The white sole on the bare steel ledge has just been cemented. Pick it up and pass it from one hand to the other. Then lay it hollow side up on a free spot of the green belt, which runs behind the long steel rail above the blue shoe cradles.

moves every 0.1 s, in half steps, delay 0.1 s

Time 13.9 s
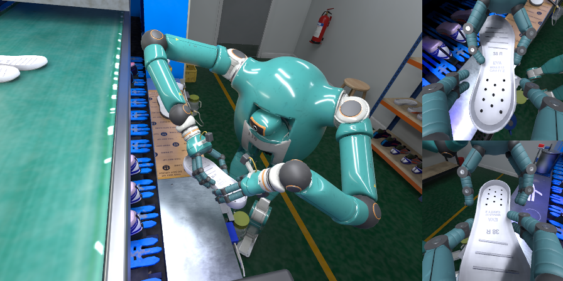C539 R523641387559552438432492427057t500461645i512533646m488538647e457577482 L532640376451576542570506572096t500560645i512447647m488447647e625633359

L524444490m500495500
Rt500517497m500483497 L540434484
R499496502i500491498 L557430481502500501500
R494480501 L571436478504490508500
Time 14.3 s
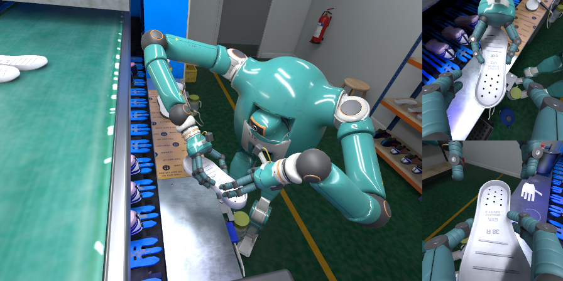C539 R523641387559552439432492427057t500461645i512533646m488538647e457577482 L539628373450576542569506572107t500563645i512439647m488438646e627627356

R486460500 L581448478510480514500
R477442499500508500500 L588460478512476518500
R466428501500516500500 L588468478512476518500e598526526
R453420502501522498500 L578476481510478517500
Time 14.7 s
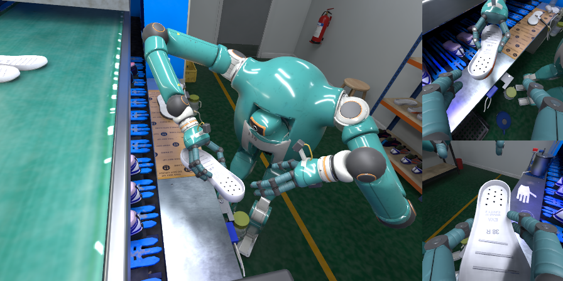C539 R519631387557552436429492430057t500461645i512533646m488538647e458572486 L557616368436567538557508582107t500563645i512439647m488438646e645626356

R441418501503526499500 L566482485510482514500
R431422499502526501500 L551488489508486510500
R423428498500526500500 L536494491505490506500
R416436498501528498500 L518498495
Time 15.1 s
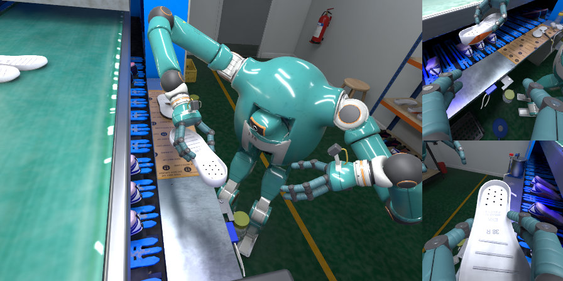C539 R505614387544553427417493445057t500461645i512533646m488538647e461561497 L570613364425558532545508589107t500563645i512439647m488438646e662631363

R412442498503528499500
R409450498502528501500e511484530 L500500500500500500500
R406456499502528501500e510486524
R405462498502528501500
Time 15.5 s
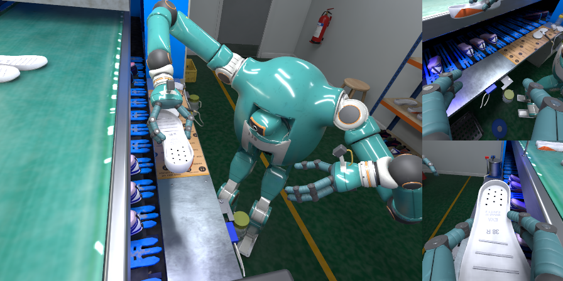C539 R485602386527554420407494464057t500461645i512533646m488538647e463557506 L571612364425557532544507590107t500563645i512439647m488438646e664632364

R402468498502528501500
R399474499502528501500
R399478499502528501500
R397482497502528501500
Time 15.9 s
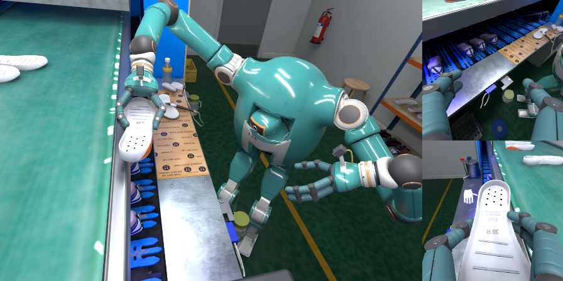C539 R462595386510555417401494485057t500461645i512533646m488538647e464556509 L571612364425558532544507590107t500563645i512439647m488438646e664632365

R397488497502528501500
R396496499502528501500
R395502498502528501500
R395508498502528501500
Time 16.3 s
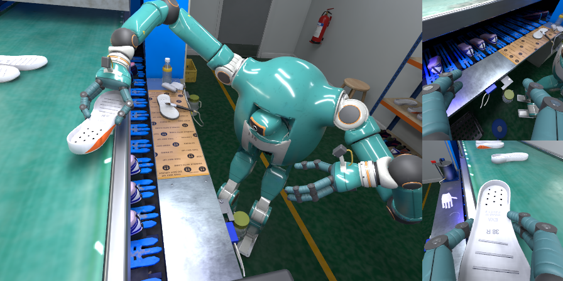C539 R439593386492556417400494505057t500461645i512533646m488538647e465554506 L571612364425558532544507590107t500563645i512439647m488438646e664632365

R399514499502528501500
R408520500502524501500
R419526498502518501500
R435530499
